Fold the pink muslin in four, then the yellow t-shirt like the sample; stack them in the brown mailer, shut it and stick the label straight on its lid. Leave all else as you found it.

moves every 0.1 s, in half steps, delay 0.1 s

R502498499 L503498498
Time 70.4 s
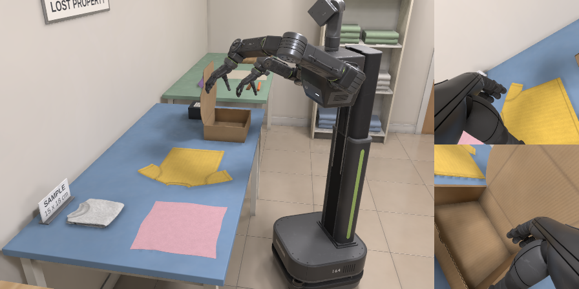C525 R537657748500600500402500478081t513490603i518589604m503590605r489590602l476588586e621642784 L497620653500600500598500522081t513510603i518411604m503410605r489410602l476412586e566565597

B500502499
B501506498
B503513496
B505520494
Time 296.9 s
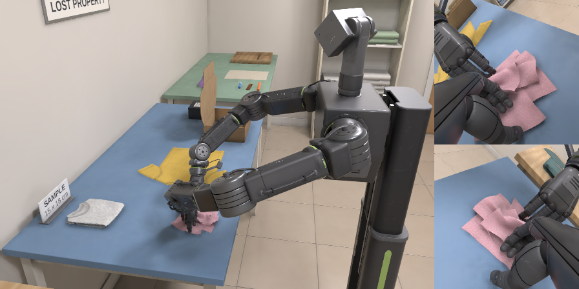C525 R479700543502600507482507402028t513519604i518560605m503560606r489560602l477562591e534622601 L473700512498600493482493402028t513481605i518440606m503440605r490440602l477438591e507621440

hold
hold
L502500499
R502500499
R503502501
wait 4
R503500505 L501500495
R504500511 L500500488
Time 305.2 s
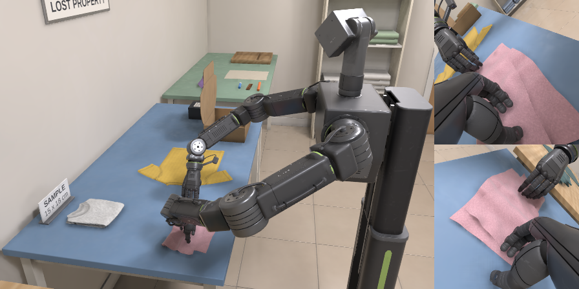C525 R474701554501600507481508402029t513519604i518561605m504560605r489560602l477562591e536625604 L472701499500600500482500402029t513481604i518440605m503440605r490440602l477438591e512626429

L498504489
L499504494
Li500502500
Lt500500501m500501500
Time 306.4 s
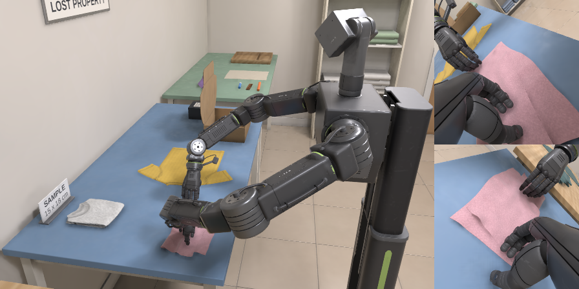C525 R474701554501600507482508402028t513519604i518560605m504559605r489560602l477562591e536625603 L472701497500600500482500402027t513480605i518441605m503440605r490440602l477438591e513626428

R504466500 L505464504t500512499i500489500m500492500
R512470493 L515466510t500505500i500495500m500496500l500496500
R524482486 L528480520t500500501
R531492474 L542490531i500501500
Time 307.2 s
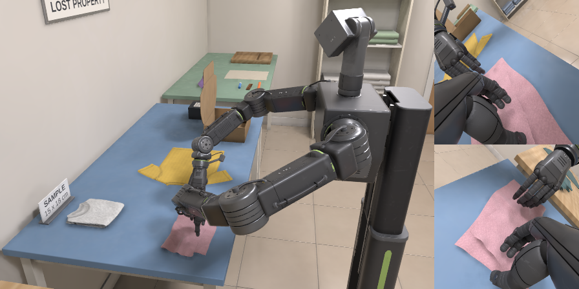C525 R482696548501600508481508402028t513519604i518560606m504559605r489560602l477562591e538621608 L482696506500600500482500402045t513489605i518432605m503432605r490432602l477431591e512622426

R528506469497498499500e494498494 L540506539
R516526476 L527526533
R509536483 L519538524
R506528490500500500500 L510530513
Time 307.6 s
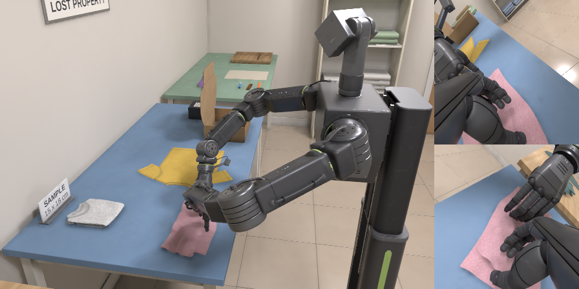C525 R486698543502600507482507402028t513519604i518560606m504559605r489560602l477562591e538620607 L488698512500600500482500402044t513489605i518432605m503432605r490432602l477431591e511623429

R504512495
R503502498
hold
hold
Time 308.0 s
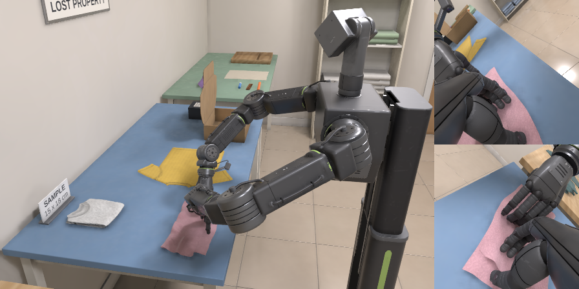C525 R486701542501600507482507402028t513519604i517559605m504559605r489560602l477562591e537622606 L489701513500600500482500402044t513489605i518432605m503432605r490432602l477431591e511625431

Ri500501500
L502502499
Lm500501500
hold
R502502499
hold
Ri501501500
Ri501502500m500501500
hold
R503502501
Rm500501501 Lm500500501
hold
R501502502
R503502505i500502501
R504502511 L502504499
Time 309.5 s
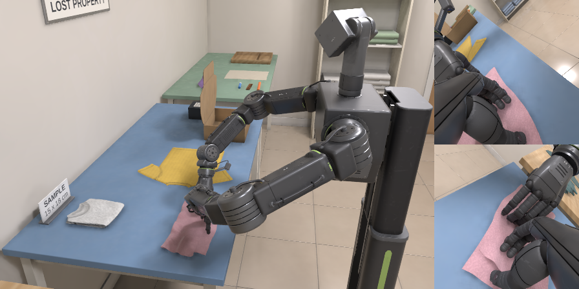C525 R486701542501600507482507402028t513519604i518559605m504559605r489560602l477562591e537623606 L489701513500600501482501402044t513489605i518432605m503432605r490432602l477431591e511625431

R506502515
R507502519m499501500 L502502499
R508502521i500499500
R509502523
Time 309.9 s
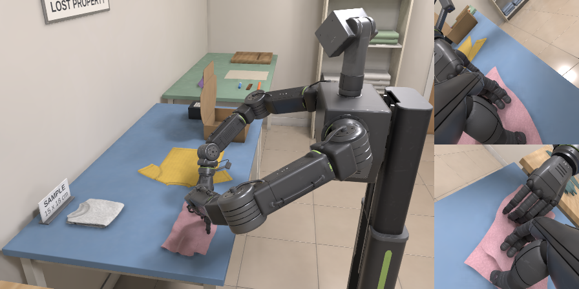C525 R487700544501600507482507402030t513519604i518563606m503561606r489560602l477562591e538623607 L489701513500600501482501402044t513489605i518432605m503432605r490432602l477431591e511625431

R509502523i499496500m500499500 Lm501500500
R507502524i499495499
R505502520i499493499m501499500 Lm501502500
R505502516i500492499
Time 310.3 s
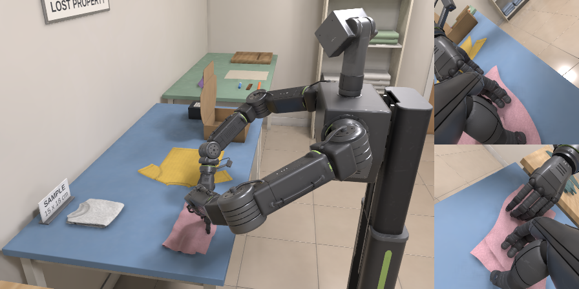C525 R488700547501600507482507402031t513519604i517564606m503560606r489560602l477562591e540623610 L489701513500600501482501402045t513489605i518432605m504430606r490432602l477431591e511625431

Lm500503500
Ri500495499 Lm500504500
Ri500495499
Lm500504499
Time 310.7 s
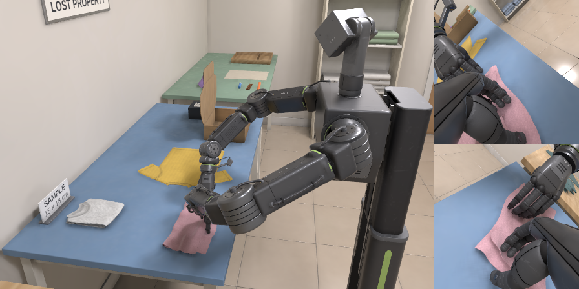C525 R488701549501600507482507402029t513519604i517560606m504560606r489560602l477562591e541623611 L489701514500600501482501402045t513489605i518432605m504430605r490432602l477431591e511625431

Ri501500500
Ri500503500 Lm499504499
L502502499
Lm500499501
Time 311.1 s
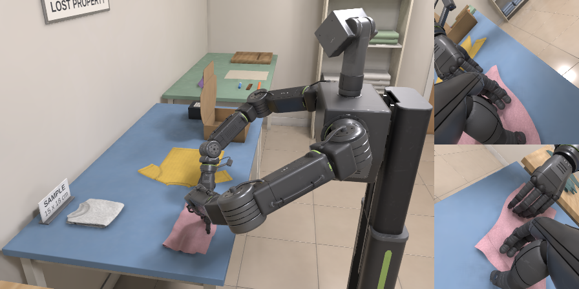C525 R488701549501600507482507402027t513519604i518557605m504560605r489560602l477562591e541623611 L489701513500600501482501402043t512488605i518432605m504434605r490432602l477431591e511625431

Ri500501501m499499500 Lt500501500m500498501
R503496501t500496500i500505501m499503500r500504500l500504500
R503480501t500492500i500509500m499508499r500508500l501506500 Lm500498500
R499468498498502501500i500510500m500509499
R486466497496502500500i500505500m501505500l500504500 Lm500498500
